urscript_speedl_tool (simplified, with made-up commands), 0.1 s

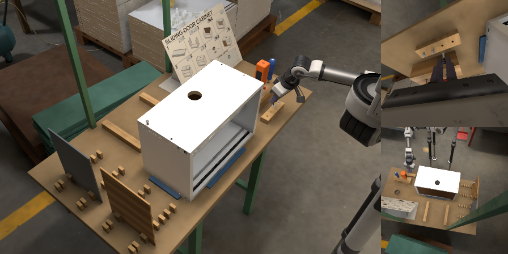R 349 1018 1125, -23 94 26, -75 0 -66, 9. Base. Camera 1114, 0 72 69, 100 -1 0

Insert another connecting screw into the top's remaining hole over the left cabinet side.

speedl(in_tool([-0.069, 0.013, -0.227, 0.00, 0.00, 0.00]), a=5)
rq_move(254)
set_base([0.000, 0.000, 0.00])
